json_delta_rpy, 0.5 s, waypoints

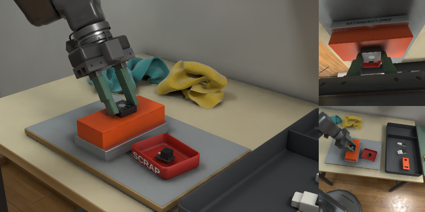R 487 64 87, 22 -47 -85, 91 42 0, 39. Camera 270 -677 431, 33 85 -41, 93 -37 0

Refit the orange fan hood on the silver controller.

{"arm": {"position": {"x": -0.3, "y": 0.4, "z": -0.5}, "grip": 0.56}}
